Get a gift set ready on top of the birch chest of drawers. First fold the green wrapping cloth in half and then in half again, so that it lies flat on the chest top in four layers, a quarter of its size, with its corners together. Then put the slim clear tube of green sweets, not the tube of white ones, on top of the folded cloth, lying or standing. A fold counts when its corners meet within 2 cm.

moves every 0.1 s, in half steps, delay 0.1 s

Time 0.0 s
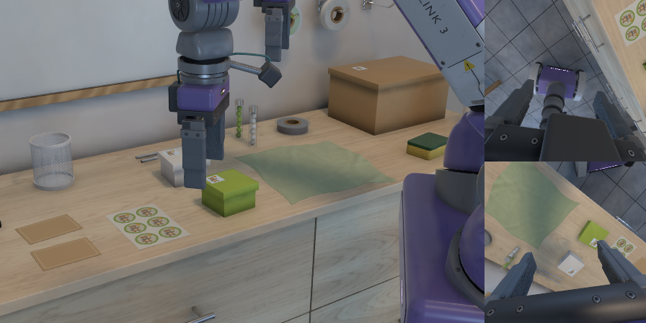C522 R523576564500600500480500402094e584496525 L494594466500600500520500598094e536500415

hold
R500506500 L500506500
R500518500e500518500 L500518500e500518500
R500534500e500536500 L500534500e500536500
R500546500e500544500 L500546500e500544500
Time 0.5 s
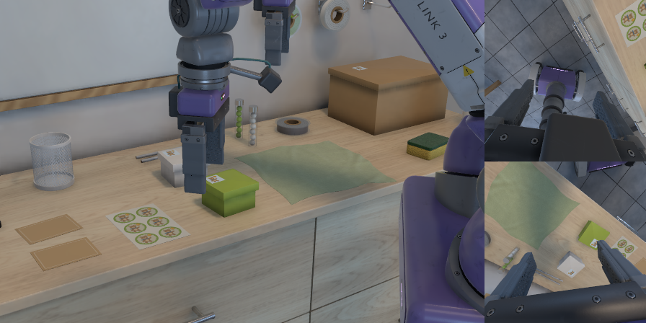C522 R523580564500600500480500402094e584500525 L494599466500600500520500598094e535504416

R500550502e498542502 L500550500e498544502
R500546500e498542502 L500546500e498542502
R500542500e500540500 L500542500e500542500
R500540500e500540500 L500540500e500540500
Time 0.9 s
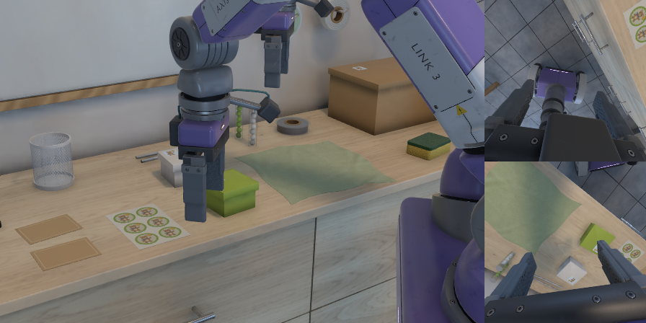C522 R523590564500600500480500402094e583509526 L494609466500600500520500598094e535513416

R500536500e502540500 L500536500e502538498
R500526500e504538498 L500524500e504536496
L500510500
hold
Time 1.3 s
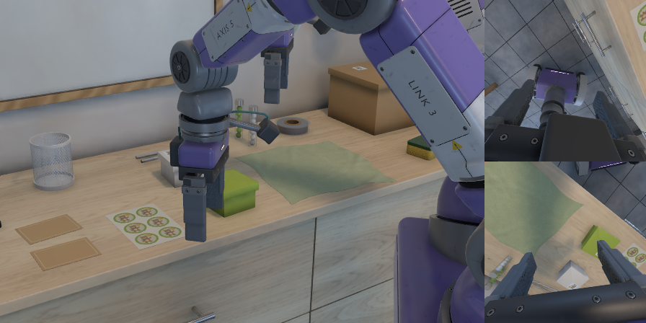C522 R523596564500600500480500402094e584516525 L494615466500600500520500598094e536520415

R500498500
hold
hold
R512508502500496500497 L509504518500496500497
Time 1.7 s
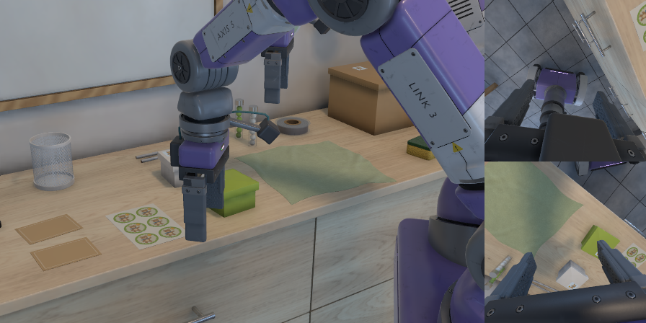C522 R523595564500600500480500402094e584516525 L494614466500600500520500598094e536520415

R528516503500492500489 L521508539500492500489
R548526508500486500500 L532512563500486500500
R562534512500480500483 L539514579502480500481
R570540513500478500500 L549518592502478500500
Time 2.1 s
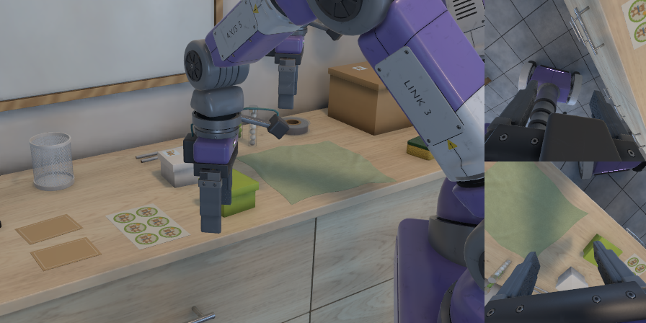C522 R533601566500600500490500400074e589514525 L500617479500600500510500600075e537522424

R574542513500476500492 L550520600502476500491
R576542513500476500500 L552520602502476500500
R576542513500476500491 L552520602502476500492
R576542513500476500500 L552520602502476502500
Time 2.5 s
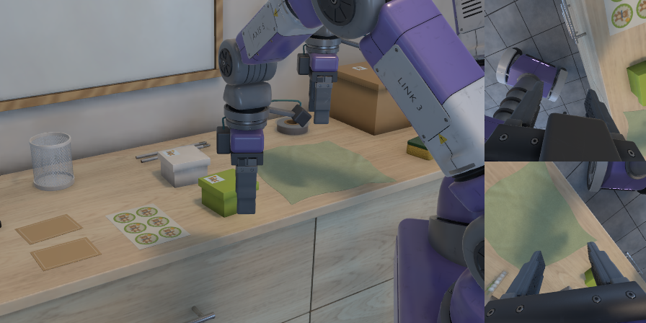C522 R549610569500600500508500400057e595513523 L511621501500600501492499600058e541528441

R576542513500476500492 L552520602504476502491
R576542513500476500500 L552518602504476500500
R576542513500476498491 L550518602502476500492
R576542513500476498500 L550520602502476500500
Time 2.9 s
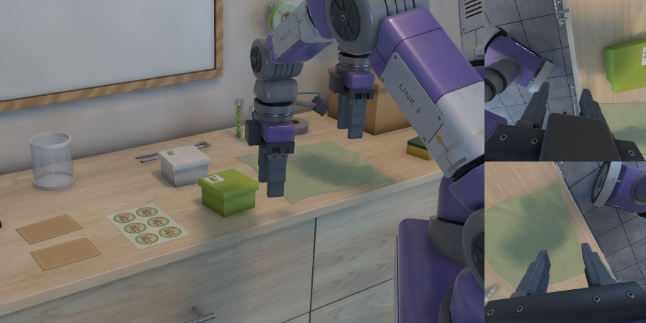C522 R566619572500600500526500404040e598513524 L522625524499600502473497596041e548538458

R574542513500476500493 L550520600502478500493
R570538511500478500500 L547518592502480500500
R562534508500480500500 L541516584504480500497
R546526508500486500500 L530512563504486500500
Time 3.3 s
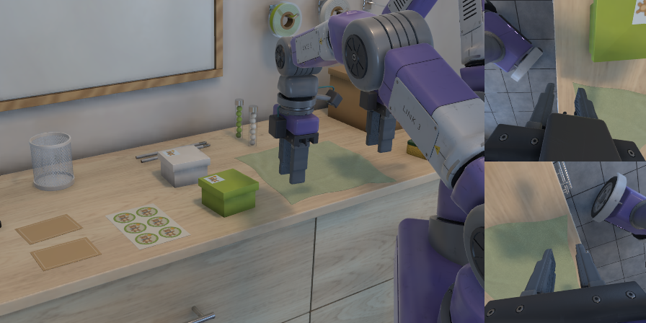C522 R581628574500600500542500409033e599515526 L533629544498600503458497591031e555556472

R528518505500490500500 L519508541502492500500
R514508503 L509502520502496500500
R504502500500498498497
hold
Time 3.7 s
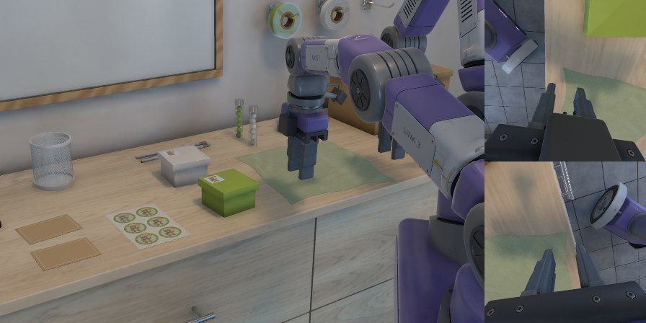C522 R585630575500600500546500411033e599515528 L535630549498600504454496589031e558564475

R500500500500500500500 L498500500500500500500
hold
L500500500
hold
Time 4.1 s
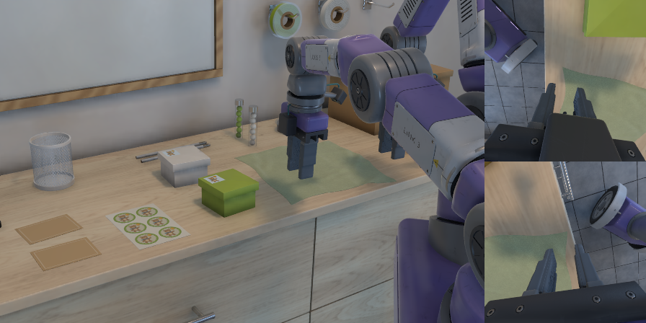C522 R585630575500600500546500411030e599515528 L535630549498600504454496589031e558565475

hold
R498528500502500500496 L498528500498500500500
R498556502 L494556498
R500564502502502500500 L492566498496500498500
R500556502502502502500 L494556500
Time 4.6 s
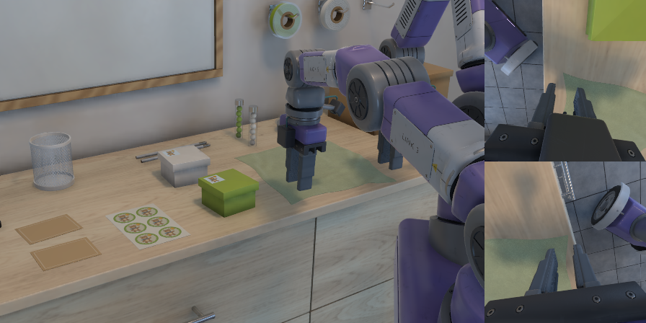C522 R585640575500600501546501411026e596519533 L534640549499600502454498589031e557571477

R500540498 L498540498
R500524498 L498522500
R500512500 L500514500
R500510500 L500510500
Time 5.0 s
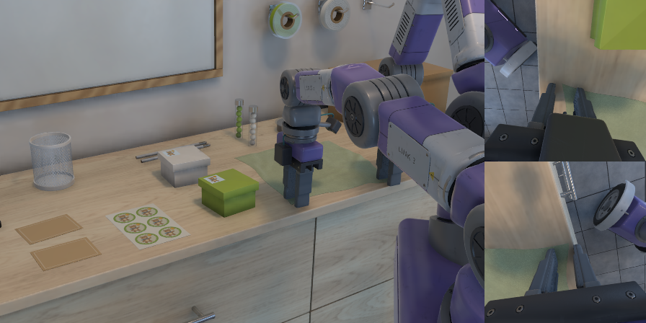C522 R585645575499600502545502411026e594522537 L534646549499600502454498589031e556575477

R500512500 L500512500
R500516500 L500516500
hold
hold
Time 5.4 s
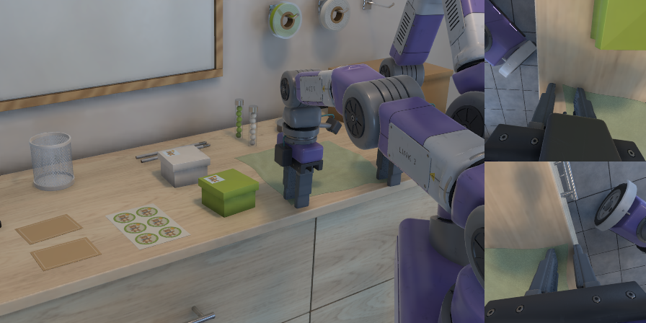C522 R585646575499600503545503411026e594522537 L534646549499600503454497589031e556575477

R498510504498500498493 L498512504500500500492
R498506506498500498487 L496508506502500502484
R496506508 L496508510
R496506510498500500482 L493508514504500502477
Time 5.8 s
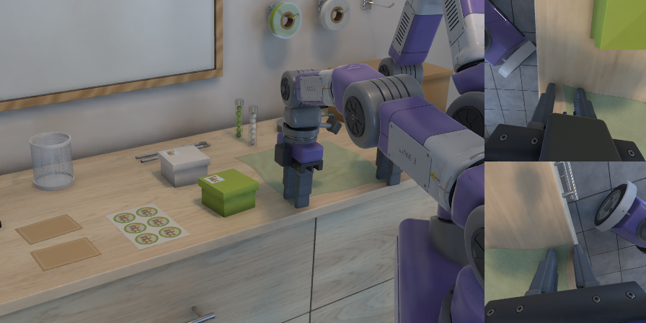C522 R584645576499600503545503411014e594523538 L534646549498600503454497589031e557575477

R496506508 L491508514506500502500
R496506508498500500495 L494508512504500502492
R496506508 L496508508504500502500
R496506508 L496508508504500502495
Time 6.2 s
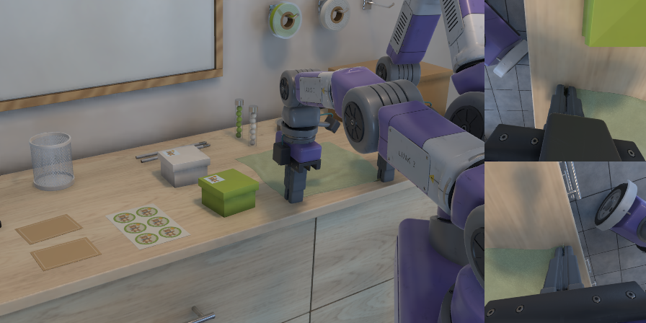C522 R583645577499600502545502411002e593523538 L533645551497600507455493589006e556576477

L496508506
hold
R500506504
hold
R500496502 L498500500
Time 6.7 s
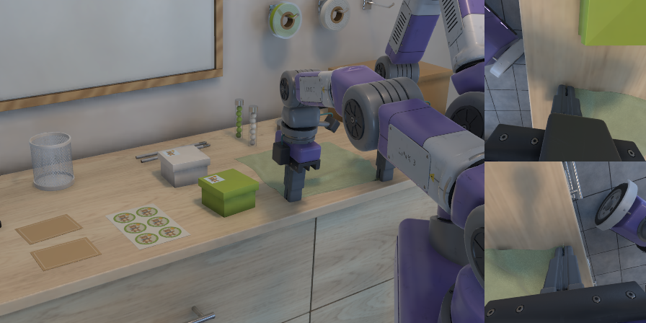C522 R583645578499600502545502411002e593524539 L532645552497600508455492589002e556576477

R500488502 L498490498
R500480502 L498480498
R500476500 L500476498
R502486500 L500486498
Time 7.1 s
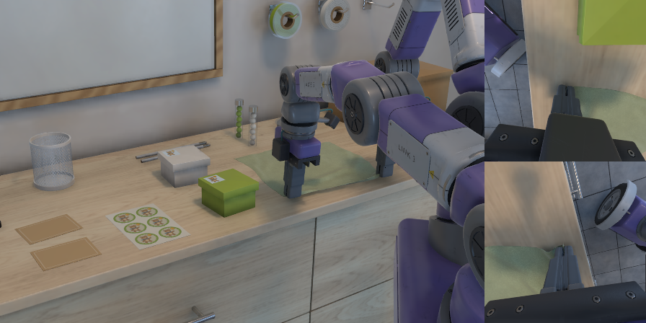C522 R583642578499600502545502411002e594521536 L532642552497600508455492589002e556573477

R502496500
L500500500
hold
hold
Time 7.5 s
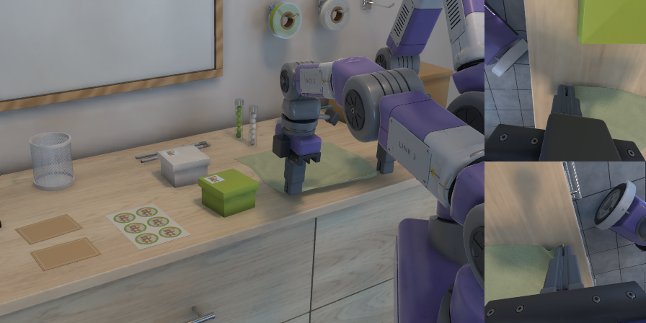C522 R583641578499600501545502411002e595521536 L532642552497600507455492589002e556572477

hold
R510484502498498498500 L510482498498498500500
R520462501496496498500 L524462495496494500500
R534438499494492498500 L540436487494492498500
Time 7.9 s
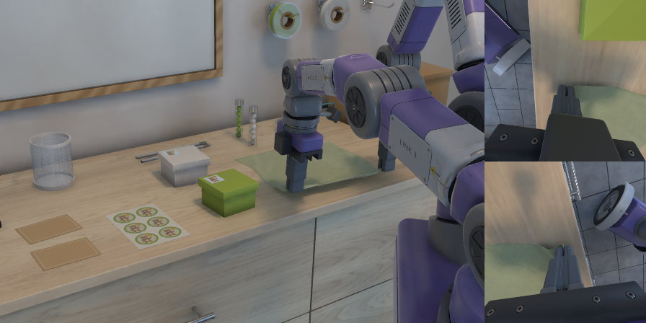C522 R585637578500600500547500412002e596519533 L535638552497600506453493588002e558569477

R542424496492490496500 L551422480492492496500
R540418487490490494500 L551414474488492494500
R535420481490492494500 L545420468484492491500
R525438481490494496500 L533438471484492493500
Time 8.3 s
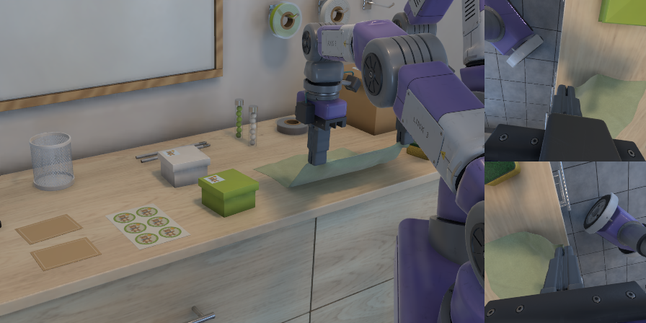C522 R593620576503600494552493415002e603513523 L545620546501600498447502585002e562558475

R516460487492496498500 L523460479488494496500
R508482494 L512482488
hold
hold
